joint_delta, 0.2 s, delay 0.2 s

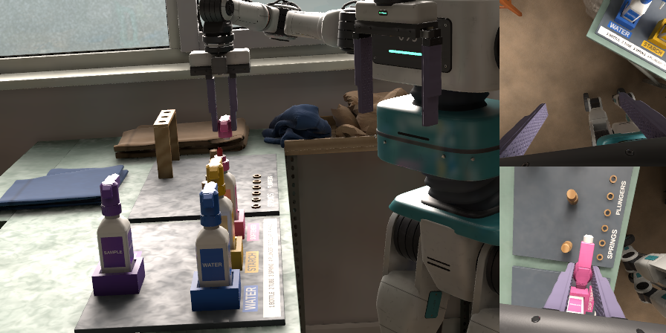R joints 97 98 -83 126 98 -102 -25, 292 -427 203, 0 0 -100, -81 59 0, 30. L joints 135 46 -105 113 -55 95 -115, 361 187 333, 0 0 -100, 0 -100 0, 128. Torso joints 392. Base. Camera 1236 1092 610, -53 -80 -27, -82 57 -6

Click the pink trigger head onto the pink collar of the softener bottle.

R509312525497543490696490 L499501499501499499500500 T501 B500500500
